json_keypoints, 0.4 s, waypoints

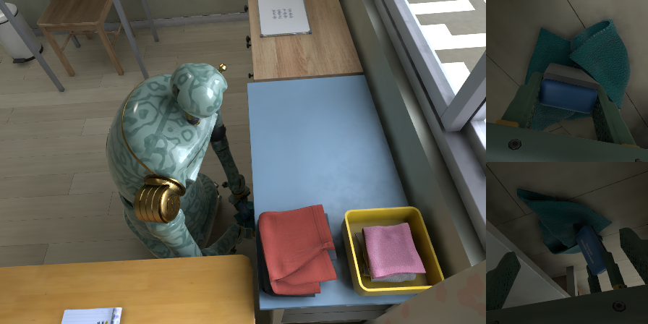R 357 -25 194, 1 40 -92, -99 -9 -5, 105. L 304 153 103, 8 -9 -99, 56 83 -3, 49. Base. Camera 574 -579 1695, -17 52 -83, 97 22 -6
{"right": {"points": [355.7, -73.2, 303.9, 419.3, -19.4, 197.4, 295.4, -30.2, 190.7]}, "left": {"points": [293.8, 163.8, 222.5, 323.2, 181.6, 102.4, 284.2, 124.4, 104.4]}, "base": [0.0, 0.0, 0.000]}

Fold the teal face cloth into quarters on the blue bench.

{"right": {"points": [355.2, -73.7, 304.7, 418.8, -19.8, 198.3, 294.9, -30.7, 191.5]}, "left": {"points": [292.4, 163.9, 218.4, 320.4, 177.4, 98.8, 287.0, 128.5, 100.1]}, "base": [0.1, 0.0, -0.001]}
